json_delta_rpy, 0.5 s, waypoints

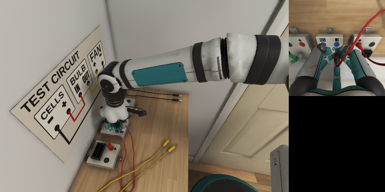R 728 83 937, 13 3 -99, 61 79 11, 6, tips 0 -13 144, 11 -4 143, 6 9 142, -6 8 142, -11 -4 143. Camera 464 326 1452, 33 -61 -72, -88 -47 -1

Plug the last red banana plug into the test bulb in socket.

{"arm": {"position": {"x": 0.0, "y": -0.2, "z": -10.3}, "rotation": {"roll": -0.5, "pitch": -0.9, "yaw": 0.0}, "grip": 0.00, "thumb": {"thumb_x": 0.0, "thumb_y": 8.4, "thumb_z": -4.8}, "index": {"index_x": -12.5, "index_y": 4.3, "index_z": -7.9}, "middle": {"middle_x": -6.1, "middle_y": -9.0, "middle_z": -7.0}, "ring": {"ring_x": 5.6, "ring_y": -8.9, "ring_z": -6.7}, "little": {"little_x": 12.0, "little_y": 3.8, "little_z": -7.9}}}
